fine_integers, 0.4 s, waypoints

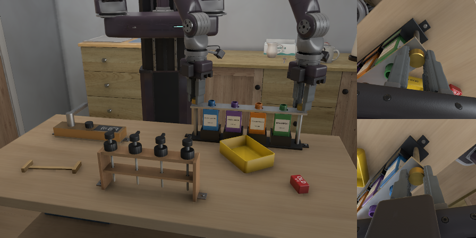R 409 123 133, 0 0 -100, -75 -66 0, 24. L 479 430 133, 0 0 -100, 87 50 0, 24. Base. Camera 1367 83 453, -93 -2 -38, -1 100 -2
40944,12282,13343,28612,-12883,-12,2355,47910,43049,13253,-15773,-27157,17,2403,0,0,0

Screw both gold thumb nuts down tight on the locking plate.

40954,12191,13241,20039,-24133,-29,1900,48070,42952,13141,-26125,-17428,30,1904,11,-13,12
